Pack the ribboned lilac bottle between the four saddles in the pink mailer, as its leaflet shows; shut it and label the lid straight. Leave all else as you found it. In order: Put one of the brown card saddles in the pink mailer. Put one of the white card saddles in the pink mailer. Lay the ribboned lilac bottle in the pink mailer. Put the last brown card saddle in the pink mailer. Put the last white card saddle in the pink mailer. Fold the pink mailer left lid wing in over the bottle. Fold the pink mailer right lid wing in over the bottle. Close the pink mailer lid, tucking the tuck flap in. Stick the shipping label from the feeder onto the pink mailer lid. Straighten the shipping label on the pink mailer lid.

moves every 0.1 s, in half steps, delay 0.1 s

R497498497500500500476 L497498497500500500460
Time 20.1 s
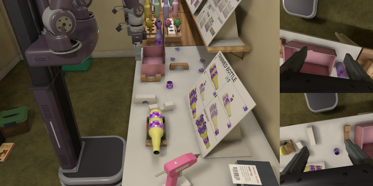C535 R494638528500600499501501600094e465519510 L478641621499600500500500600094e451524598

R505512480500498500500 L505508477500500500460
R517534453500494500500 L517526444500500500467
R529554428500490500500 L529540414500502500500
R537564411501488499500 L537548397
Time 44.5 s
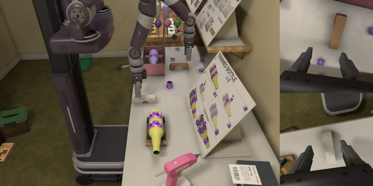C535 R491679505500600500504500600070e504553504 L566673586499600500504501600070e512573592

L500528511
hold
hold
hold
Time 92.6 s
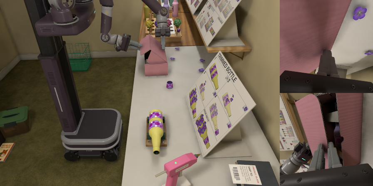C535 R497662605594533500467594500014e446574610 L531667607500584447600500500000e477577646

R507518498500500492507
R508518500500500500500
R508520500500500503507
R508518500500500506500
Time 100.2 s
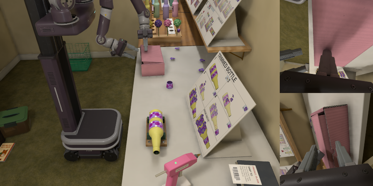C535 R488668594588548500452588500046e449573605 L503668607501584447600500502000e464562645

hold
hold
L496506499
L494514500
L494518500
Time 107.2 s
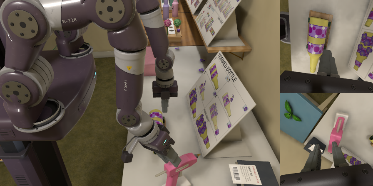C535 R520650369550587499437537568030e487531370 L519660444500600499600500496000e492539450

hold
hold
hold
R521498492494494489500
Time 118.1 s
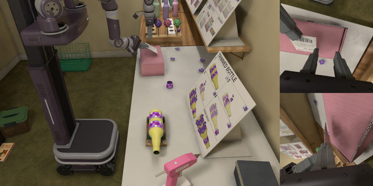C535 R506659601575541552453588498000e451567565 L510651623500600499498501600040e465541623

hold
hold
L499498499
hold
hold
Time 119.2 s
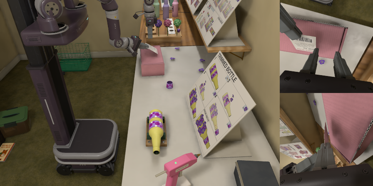C535 R506659600575541552453588498000e452567565 L510651623499600499498501600040e465541623

R499534501 L530546443
R499530499 L532548440
R497516497 L530550443500498497500
L524550451
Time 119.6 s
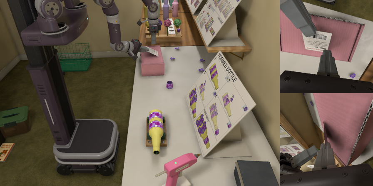C535 R506665601575541552453588498000e452574565 L516659615499600499498501600000e470552617

L515548470
L505544486
L498538496
L499526499
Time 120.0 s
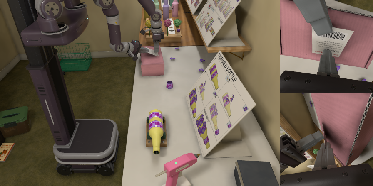C535 R506666601575541552453588498000e452574565 L520671606499600499497501600000e473564613

L500514500
R496496499
hold
hold
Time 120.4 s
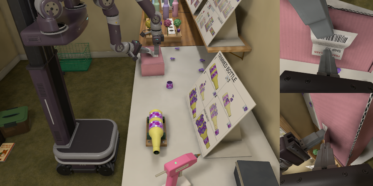C535 R506667601575542551452588498000e452575565 L520673606499600499497501600000e473566613

R496494499501500499514
hold
hold
hold
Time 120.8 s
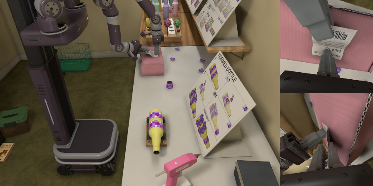C535 R506666601575541551453588499014e452574565 L520673606499600499497501600000e473566613

R497498497
R483490486
R465480473500500500540
R459472462500500500540
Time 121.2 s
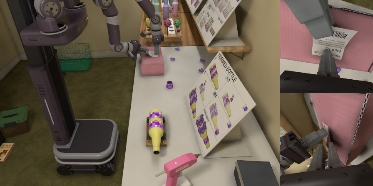C535 R504665600575541552453588499014e452573565 L520674606500600499497501600000e473566613

R462470453500500500525 L500506500
R467464439 L500494500
R472460424 L496482499
R474460423 L473480499
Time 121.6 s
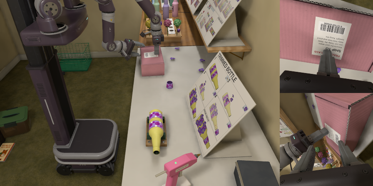C535 R496659590575541551453588498060e451566560 L520673606500600499497501600000e473566613

R475462430 L452490499
R480468445 L460508498
R486478459 L483518500
R494490478 L497516500
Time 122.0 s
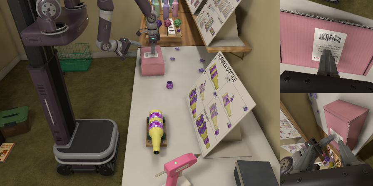C535 R492652576575541551453588499060e453559547 L514672606500600499498501600000e471561612

L500504500
L500490500
R500498500 L496480502
L476484499
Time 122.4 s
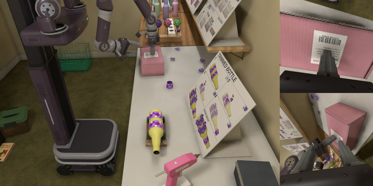C535 R490650572575541552453588499060e453558544 L514673606500600499497501600000e471561612

L458494498
L466508498
L486518500
L497516500
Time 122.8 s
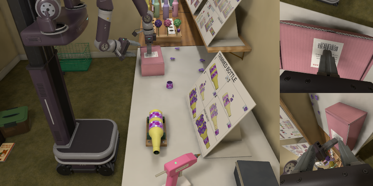C535 R490650572575541552453588499060e453558544 L508672606500600499498501600000e469557612

L500504500
L500490500
L496480499
L479482499
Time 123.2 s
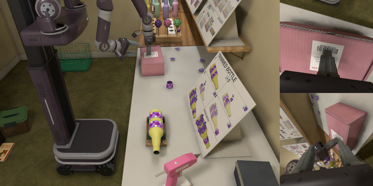C535 R491650572575541552453588499060e453558544 L508673606500600499498501600000e469559612

L460494498
L467510500
L487520499
L497516500
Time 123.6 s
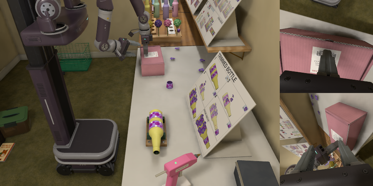C535 R490650572575541552453588499060e453558544 L502672605500600499498501600000e467555612

hold
hold
L497470506500500500540
L496438516500500500540
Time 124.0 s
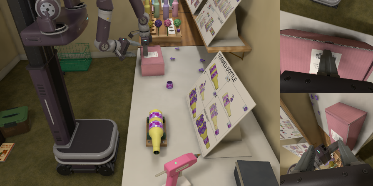C535 R490650572575541552453588499060e453558544 L502674605500600499498501600000e468557611

L490422537500500500540
L480424556501500501539
L479432560
L482442557
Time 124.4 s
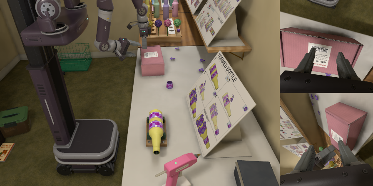C535 R491650572575541552453588499060e453558544 L501662611500600499498501600055e464544617

L484454546
L488466533
L493480519
hold
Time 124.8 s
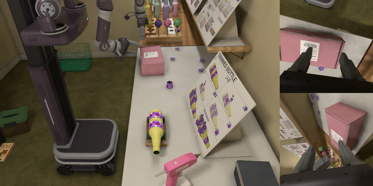C535 R490650572575541552453588499060e453558544 L497651622500600499498501600070e459535623

hold
hold
hold
hold
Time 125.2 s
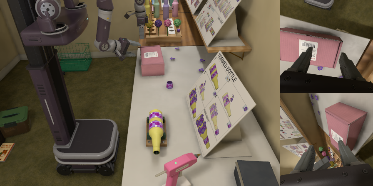C535 R491650572575541552453588499060e453558544 L497650623499600499498501600070e459534623

hold
hold
hold
hold
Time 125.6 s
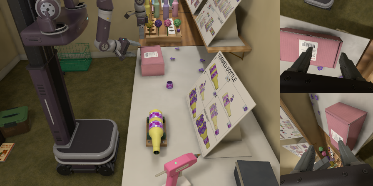C535 R490650572575541552453588499060e453558544 L497650623499600499498501600070e459534623

done
